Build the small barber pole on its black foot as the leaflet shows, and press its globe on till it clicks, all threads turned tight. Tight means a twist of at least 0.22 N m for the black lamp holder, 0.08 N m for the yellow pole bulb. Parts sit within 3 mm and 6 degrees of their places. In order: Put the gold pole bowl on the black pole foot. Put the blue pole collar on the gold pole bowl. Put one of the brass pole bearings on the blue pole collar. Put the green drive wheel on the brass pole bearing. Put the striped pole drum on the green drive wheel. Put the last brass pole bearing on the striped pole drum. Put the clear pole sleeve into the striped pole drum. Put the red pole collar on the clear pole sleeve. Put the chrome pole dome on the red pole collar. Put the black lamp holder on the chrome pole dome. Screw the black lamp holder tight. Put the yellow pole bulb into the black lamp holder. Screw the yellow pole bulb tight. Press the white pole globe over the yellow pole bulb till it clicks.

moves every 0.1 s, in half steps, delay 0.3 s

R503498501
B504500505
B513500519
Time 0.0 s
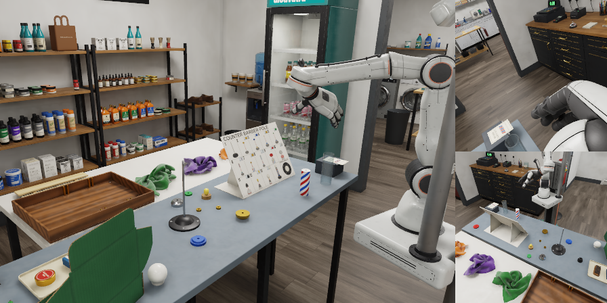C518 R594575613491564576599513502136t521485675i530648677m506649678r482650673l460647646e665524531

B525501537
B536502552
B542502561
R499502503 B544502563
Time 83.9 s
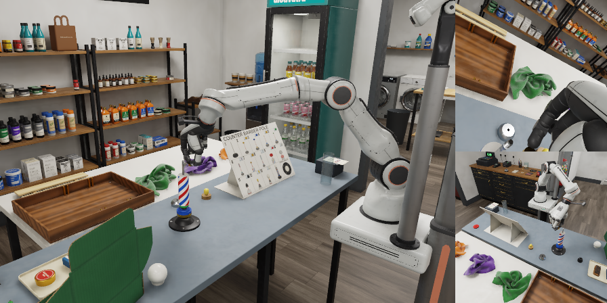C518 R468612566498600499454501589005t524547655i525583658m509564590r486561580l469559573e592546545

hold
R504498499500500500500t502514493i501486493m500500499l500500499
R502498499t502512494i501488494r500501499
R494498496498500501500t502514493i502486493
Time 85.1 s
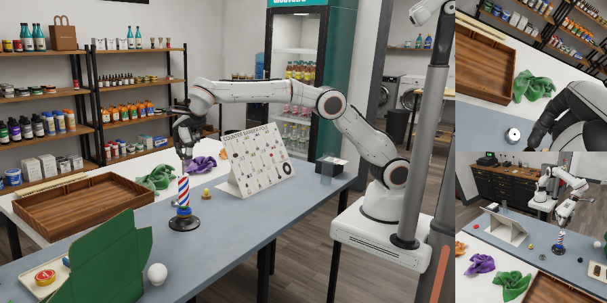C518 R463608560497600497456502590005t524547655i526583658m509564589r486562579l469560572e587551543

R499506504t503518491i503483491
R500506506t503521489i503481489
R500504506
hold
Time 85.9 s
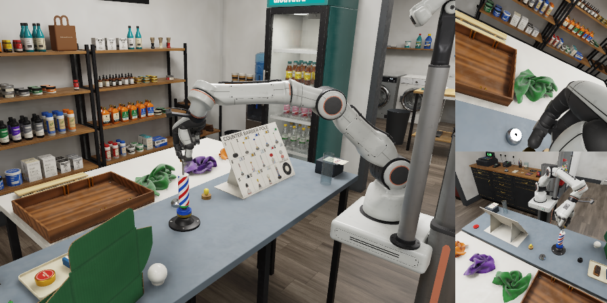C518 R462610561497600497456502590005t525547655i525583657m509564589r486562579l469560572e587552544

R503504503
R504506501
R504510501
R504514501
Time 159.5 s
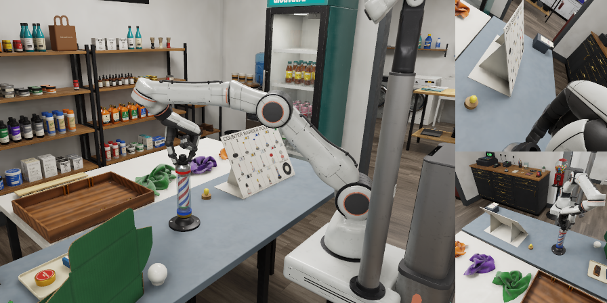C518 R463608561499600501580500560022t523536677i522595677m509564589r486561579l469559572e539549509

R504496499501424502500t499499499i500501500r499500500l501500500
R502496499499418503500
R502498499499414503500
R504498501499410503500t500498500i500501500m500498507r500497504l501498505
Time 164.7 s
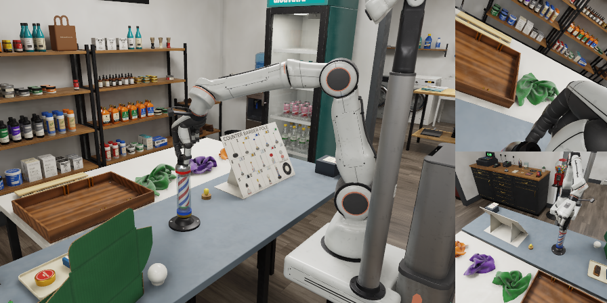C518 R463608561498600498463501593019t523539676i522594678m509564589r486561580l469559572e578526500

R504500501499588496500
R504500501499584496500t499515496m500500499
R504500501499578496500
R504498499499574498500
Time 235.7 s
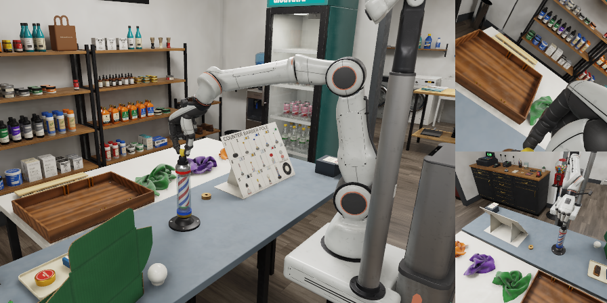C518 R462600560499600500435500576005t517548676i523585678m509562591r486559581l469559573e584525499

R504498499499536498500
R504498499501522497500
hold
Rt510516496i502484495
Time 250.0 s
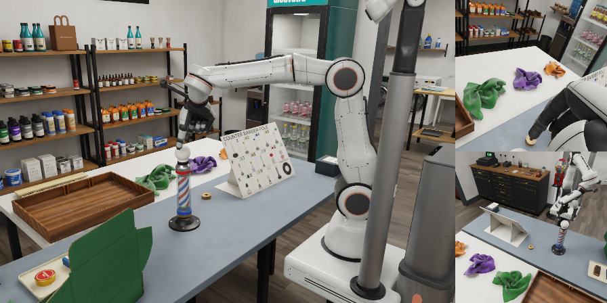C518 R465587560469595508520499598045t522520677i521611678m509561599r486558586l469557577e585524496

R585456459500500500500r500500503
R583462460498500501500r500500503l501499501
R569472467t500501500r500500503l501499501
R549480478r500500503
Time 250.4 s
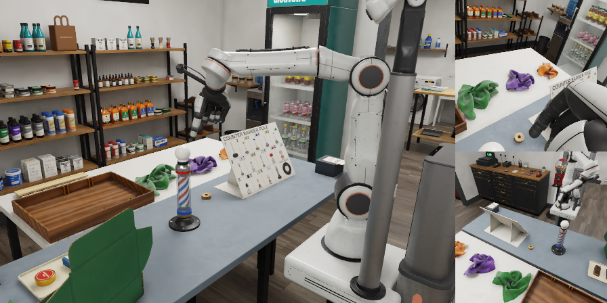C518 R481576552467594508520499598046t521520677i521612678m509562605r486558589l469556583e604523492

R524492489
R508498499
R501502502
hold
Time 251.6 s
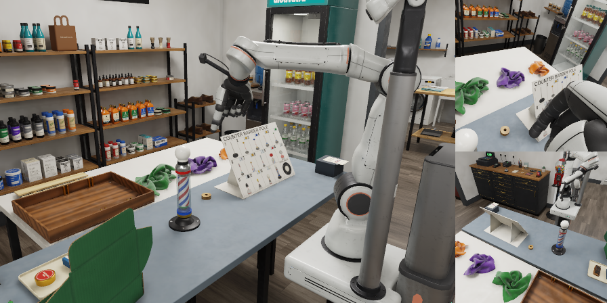C518 R494570545467594507520500598045t521520677i521612678m509562605r486557594l470555584e615525490

hold
hold
hold
hold
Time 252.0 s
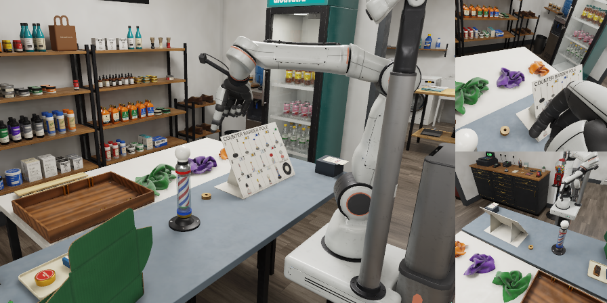C518 R494570545467594507520500598045t521520677i521612678m509562605r486557594l470555584e615525490

done
